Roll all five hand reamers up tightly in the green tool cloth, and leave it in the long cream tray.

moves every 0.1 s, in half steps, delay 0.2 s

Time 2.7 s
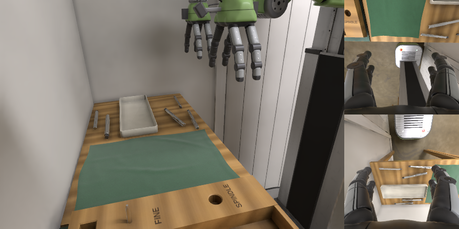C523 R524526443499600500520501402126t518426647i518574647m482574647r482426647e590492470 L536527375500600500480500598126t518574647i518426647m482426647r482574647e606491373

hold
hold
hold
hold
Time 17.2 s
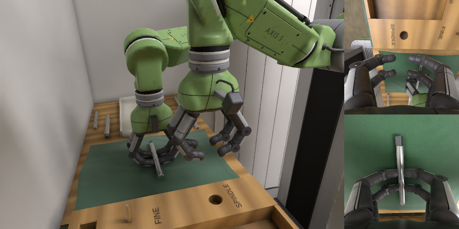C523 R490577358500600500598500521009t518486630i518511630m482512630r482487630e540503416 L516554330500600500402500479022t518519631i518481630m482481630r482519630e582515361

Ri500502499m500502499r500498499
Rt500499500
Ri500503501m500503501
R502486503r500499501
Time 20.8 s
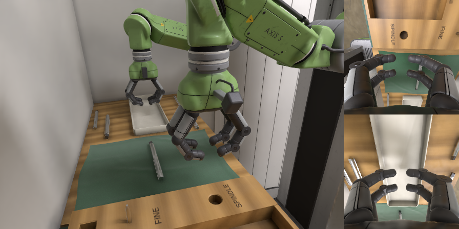C523 R478566426498600499598503522018t518483631i518517630m482517630r482483631e548515453 L516554330500600500402500479022t518519631i518481630m482481630r482519630e582515361

R412496449497500511500
R426498457
R444496468497500506500
R467496480497500506500
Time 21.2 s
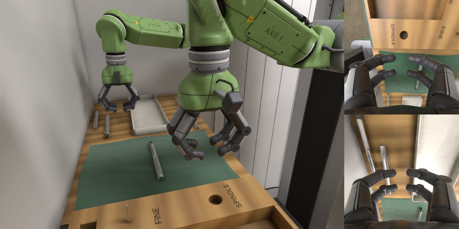C523 R456566413493600499597507522018t518483631i518517630m482517630r482483631e531507445 L516554330500600500402500479022t518519631i518481630m482481630r482519630e582515361

R487498494
hold
hold
hold
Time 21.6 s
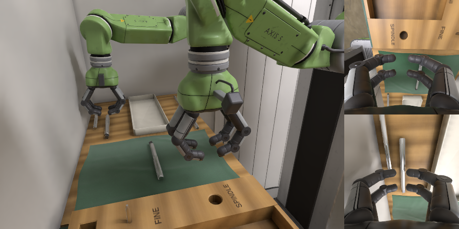C523 R448565408491600498597510522018t518483631i518517630m482517630r482483631e524501441 L516554330500600500402500479022t518519631i518481630m482481630r482519630e583515361

hold
hold
R502500499
hold
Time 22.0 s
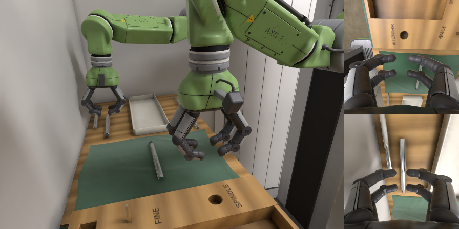C523 R448565408490599498597510522018t518483631i518517630m482517630r482483631e525501441 L516554330500600500402500479022t518519631i518481630m482481630r482519630e582515361

hold
hold
R503502501497498506500t500499500i500501500m500501500r500499500
R504506502496498514500
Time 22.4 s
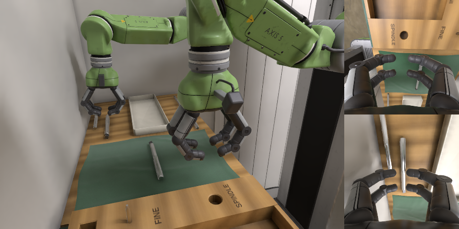C523 R447566408490599498597510522018t518483631i518517630m482517630r482483631e525501441 L516554330500600500402500479022t518519631i518481630m482481630r482519630e582515361

R504506502496500514500
R504502502497500511500m500501500
R501500502498500508500
hold
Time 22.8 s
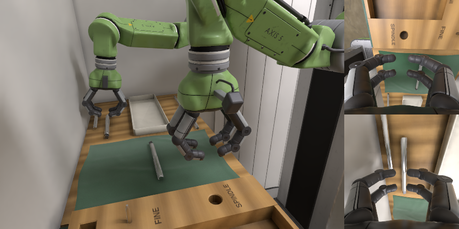C523 R447566408482598495596518522020t518482631i518518631m482517631r482482631e529506443 L516554330500600500402500479022t518519631i518481630m482481630r482519630e582515361

hold
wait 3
R504498502
R504498502
R504498502
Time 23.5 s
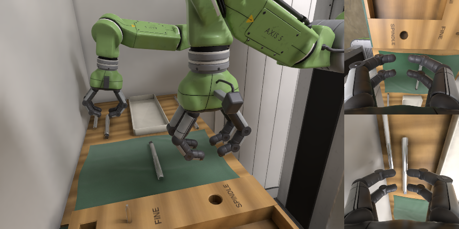C523 R447567408480598495595521522020t518482631i518518631m482518631r482482631e530509443 L516554330500600500402500479022t518519631i518481630m482481630r482519630e582515361

hold
hold
R503512498500502500500
R504528495
R503534494500502500500
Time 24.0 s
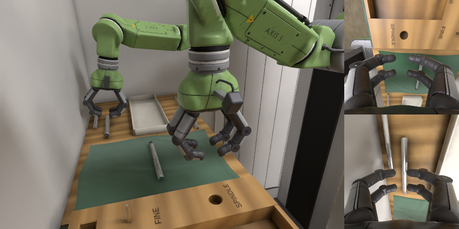C523 R448567408480598495595521522020t518482631i518518631m482518631r482482631e531509443 L516554330500600500402500479022t518519631i518481630m482481630r482519630e582515361

R501532497
R502530499
R503524501
R503512501
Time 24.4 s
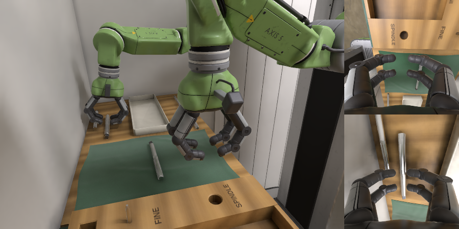C523 R448573407480598496596520521020t518482631i518518631m482518631r482482631e530510443 L516554330500600500402500479022t518519631i518481630m482481630r482519630e582515361

R504504502
hold
hold
Rt500503500i500497500m500497500r500503500
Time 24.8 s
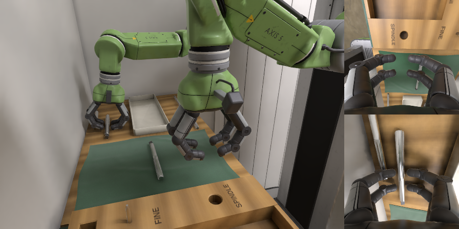C523 R448577407480598495596521521020t518482631i518518630m482518631r482482631e531511443 L516554330500600500402500479022t518519631i518481630m482481630r482519630e582515361

Rt500506500i500495500m500495500r500505500
Rr500505500
Rt500504500i500495500m500495500r500505500
Rt500498500i500495500m500495500r500505500
Rt500499500i500499500m500499500r500501500
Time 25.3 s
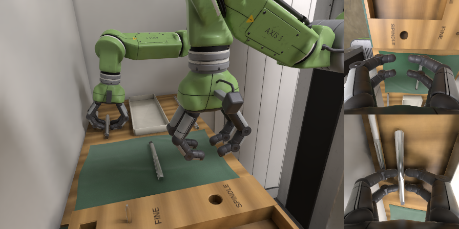C523 R448577407480598495596521521012t518486631i518514630m482514631r482486631e531511443 L516554330500600500402500479022t518519631i518481630m482481630r482519630e582515361

Rt500501498i500497498m500497498r500504497
Rt500504497i500495496m500494496r500507495
Rt500505496i500492495m500492495r500509494
Rt500504498i500493496r500508496
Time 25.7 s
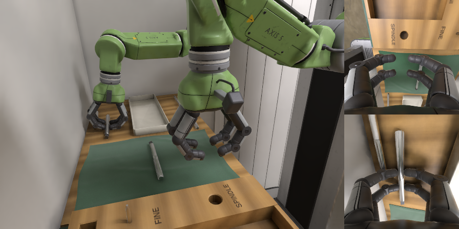C523 R448577407480598495596521521010t518486631i518512631m482512631r482487631e531511443 L516554330500600500402500479022t518519631i518481630m482481630r482519630e582515361

hold
hold
R501486502
R501470502500502500500
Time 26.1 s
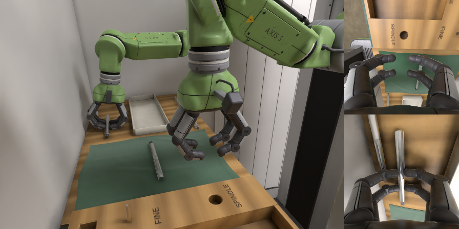C523 R448577407480598495596521521008t518487629i518512630m482512630r482488630e531511443 L516554330500600500402500479022t518519631i518481630m482481630r482519630e582515361

R503448498
R513436490
R535450465
R558472441501500502500
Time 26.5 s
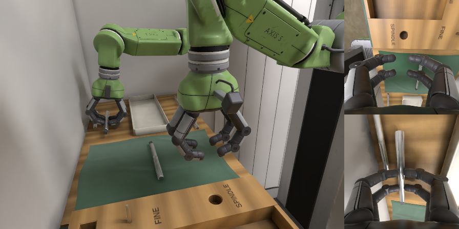C523 R448572406480598496596521520008t518488630i518512630m482512630r482488630e531510443 L516554330500600500402500479022t518519631i518481630m482481630r482519630e582515361

R573488427501500502500
R576494423499500503500
R575498422
R575500422498500501500
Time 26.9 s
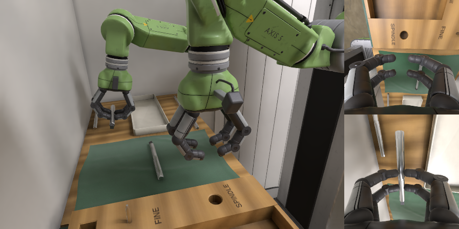C523 R458565396478598496595522520008t518488630i518512630m482512630r482488630e537511439 L516554330500600500402500479022t518519631i518481630m482481630r482519630e582515361

R574498424499500503500
R576498423
R574496424
R573498427498500501500
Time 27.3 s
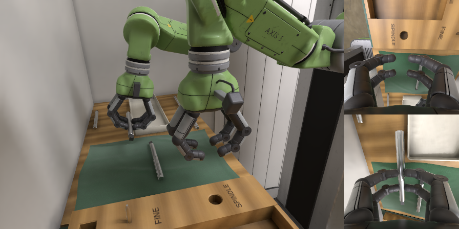C523 R474565379476597495595524520008t518488630i518512630m482512630r482488630e546514432 L516554330500600500402500479022t518519631i518481630m482481630r482519630e582515361

R563506438499500503500
R548514451
R531526470
R516534488
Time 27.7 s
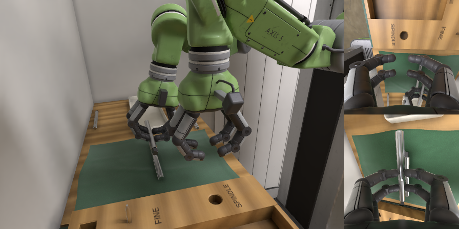C523 R488565363475597495595526520008t518488630i518512630m482512630r482488630e552514426 L516554330500600500402500479022t518519631i518481630m482481630r482519630e582515361

R508538498
R503532501498500501500
R501518502
hold
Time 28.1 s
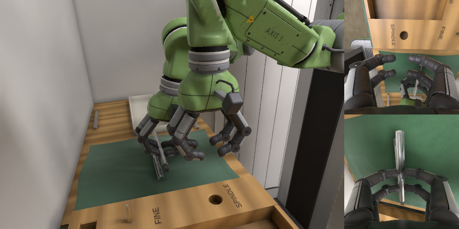C523 R492571358475597496595525520008t518488630i518512630m482512630r482488630e554516423 L516554330500600500402500479022t518519631i518481630m482481630r482519630e582515361

hold
hold
R502498503t500502499i500494497m500494497r500506498
Rt500501500i500498499m500498499r500502499
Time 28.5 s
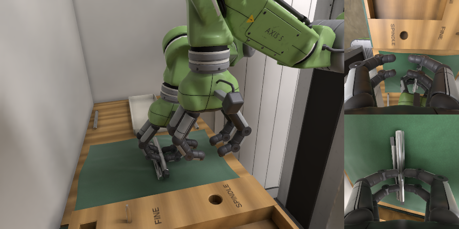C523 R492575358475597495595526520008t518488630i518512630m482512630r482488630e554517424 L516554330500600500402500479022t518519631i518481630m482481630r482519630e582515361

Rt500499500i500501500m500501500r500499500
Ri500502500m500502500
Rt500498500i500502500m500502500r500498500
Rt500495500i500505500m500505500r500495500
